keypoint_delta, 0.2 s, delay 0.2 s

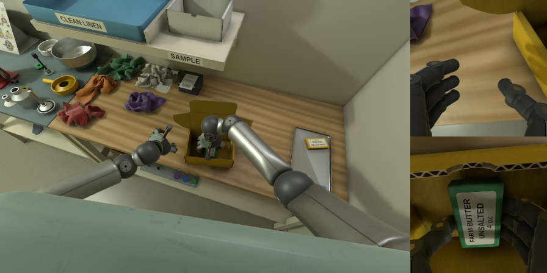R 27 799 416, 1 99 14, -100 0 10, 52, tips 0 -36 145, 23 35 146, 0 34 147, -23 34 146. L -172 733 418, 6 76 64, 81 34 -48, 50, tips 0 35 145, 23 -33 147, 0 -33 146, -23 -32 146. Base. Head 8 59. Camera 838, 0 86 51, 100 0 0

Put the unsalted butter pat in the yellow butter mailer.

R500516499485500500514500497t500504500i500497500m500496500r500496500 L500500500503502497496498502t500500501i500500500m500500500r500500500 B500500500
